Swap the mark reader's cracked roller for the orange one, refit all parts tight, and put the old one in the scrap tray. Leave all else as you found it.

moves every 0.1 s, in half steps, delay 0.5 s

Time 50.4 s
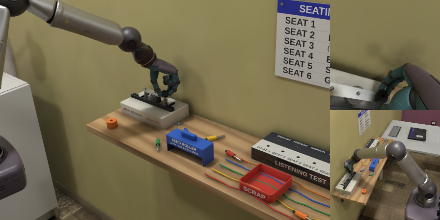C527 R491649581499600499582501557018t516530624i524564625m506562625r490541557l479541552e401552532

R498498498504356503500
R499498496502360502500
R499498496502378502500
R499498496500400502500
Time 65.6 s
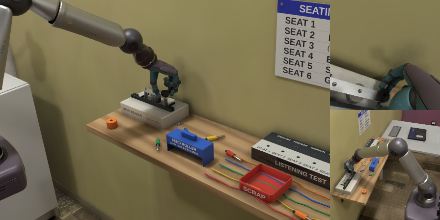C527 R491650581498600500593502536030t515524625i524568625m506569625r490541563l478539557e393557543

hold
hold
hold
Rt500506500i500496500m500495500
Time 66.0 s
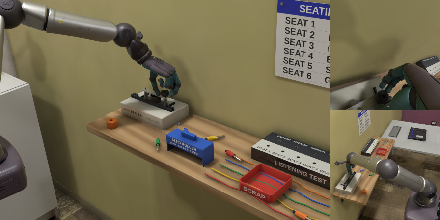C527 R491649582500600501598500482030t515524625i524569625m506569625r490540566l479539560e381572561

hold
Rt500505500i499496500m500495500
Rt500500499i499495500
Rm500499499
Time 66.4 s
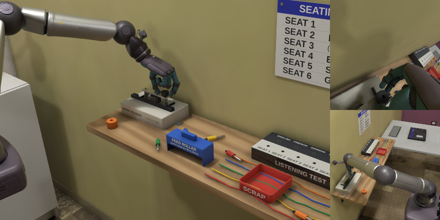C527 R491649582501600500597499475030t515524625i524569625m507569625r490540566l479539560e381574563

R500498498i500495500
Rt500505499i500500499m499497499
Rt501511498i500498499m499494499r500501498l500500498
R498498498500498500500t501511498i499497499r500500497
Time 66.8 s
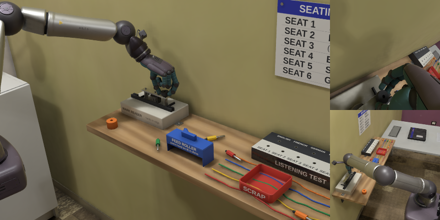C527 R491649582501600500597499475022t515528625i524565625m507565626r490540566l479539560e380574563

R498498498500484500500m500494498r500500497l501500497
R501498496500466500500r500500497
R501500496500442502500i500496499r500500497l501500498
R501500496500422502500t500509498r500500497l500500498
R501500496500406502500
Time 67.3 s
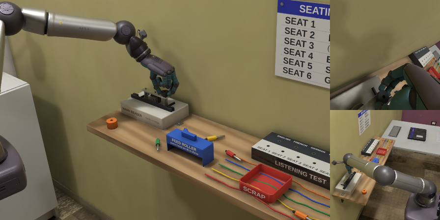C527 R491649582501600500597499475019t515529624i524563625m506564626r490540564l479539558e381574563

R498500498502398500500t499511497r500500497l500500498
R498500498502394500500t498513496i499495498m500494498l500501498
R498498498502394498500t498514496r500501498l500501498
R498498498502394498500l500501498
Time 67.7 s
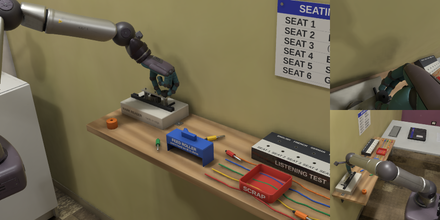C527 R491649582500600499600500501019t517529624i524562625m506563625r490540561l479539555e384565555

R500498498502386498500r499501499e613504380
R500498498502374500500
R500498500504364501500r500501499l500501499
R500498500504358503500
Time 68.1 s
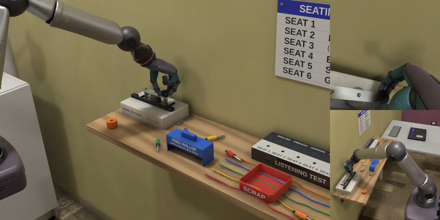C527 R491649582499600499584502554018t517530624i524562625m506563625r491540558l479540553e400553533

R500498498504356503500
R500498498504356503500t498514496r499501499
R500498498504368503500
R500498498502390502500
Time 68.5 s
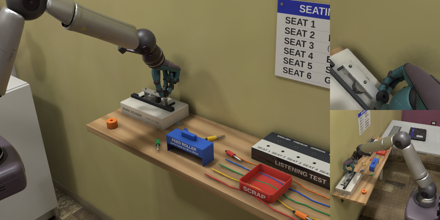C527 R491649582500600498535502594018t516529624i524562625m506563625r490541557l478541551e418555516

R500498498502422502500
R500500498500454502500
hold
Rt496513496r500501500
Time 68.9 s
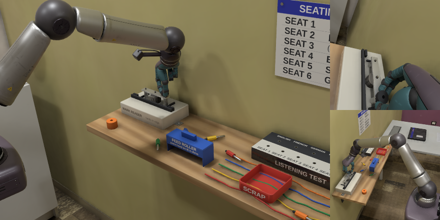C527 R491649582501600499459501591018t517529624i524562625m506562625r490542556l478542551e434569514

hold
hold
R498498500500504500500t497509497i499496499m500495498
R498498500500512500500t499503500i500499500m500499500
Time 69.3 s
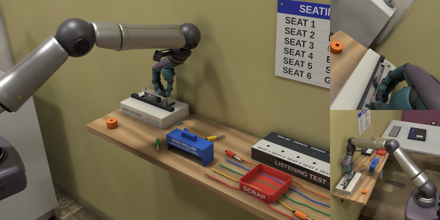C527 R491649581501600500431500572018t517530624i524563625m506563625r490542556l478542551e440579517

R498498500500536500500t500499500i500501500m500501500
R498498500500562502500t500497500i500503500m500503500e466440479
R498498500500596502500t500496500i500504500m500504500
R498498498500622502500
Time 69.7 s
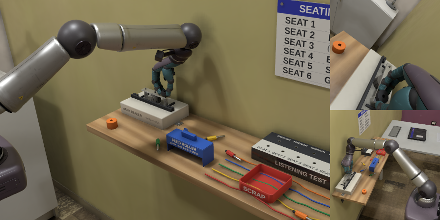C527 R491649581501600500430500572019t517530624i524563625m507564625r490543556l478542551e440579518

R499498496500640500500m500502500
R497500496500648500500
R497500496500648498500
R497500496500644498500m500501500r500498502l500499502
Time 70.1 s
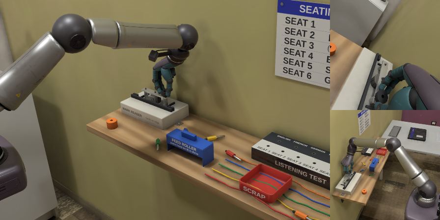C527 R491648582500600500452500588025t517526624i524566625m507567626r490543556l478542551e436571515

R499498496500634498500t499500500i500501500r500498504l500499503
R501498496500624498500r500498507l501497504
R500496498500616498500l501499505e374520647
R500496500501614496500t499500500i500501500r500500504
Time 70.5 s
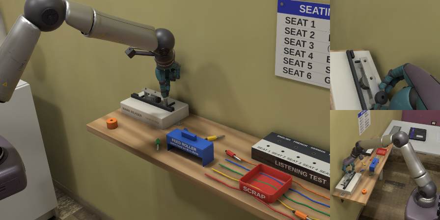C527 R491649582499600499527501596029t517524624i524568625m507569626r490543556l478542551e420556514

R500492500501616496500r500500502l500500503
R500488502499614496500r500500502
R499486504499608494500r500500502l500500502
R499488504499584496500
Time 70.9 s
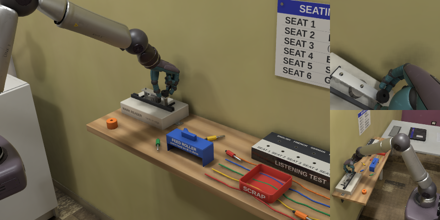C527 R491650581498600499583502556030t516524624i524568625m507570626r490540562l479539556e402552530

R498492502499554496500
hold
hold
hold
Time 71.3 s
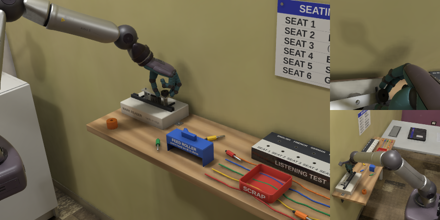C527 R491649581498600501600502498030t515524625i524569625m507570626r490540565l478539559e385565554

hold
Rt500506500i500495500m500494499
hold
Rt500505500i500495500m500494500
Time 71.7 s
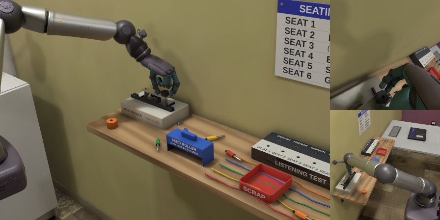C527 R491648582500600500597500475030t515524625i524569625m507570626r490540566l478539559e381572561

Rt499500500i500495500m499500500
Ri499495500
Rt500505499i499499500m500497499
Rt501511497i499497498m500494498r500500498l501500498
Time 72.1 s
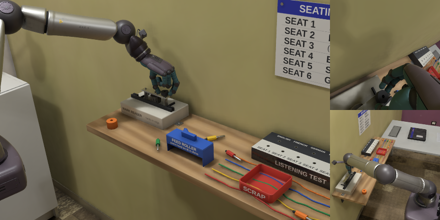C527 R491648582500600500597500475023t515528625i524566625m507566625r490540566l478539559e381573562

Rt501510498r500500497
R500500498500496500500t501510497l501501497
R500498498500484500500t501510497i499495499m500494498r500500497
R500498498500466500500r500500497l501500498
R501500496500442500500t501511497l500500498
R501500496500420502500r500500497l500500498
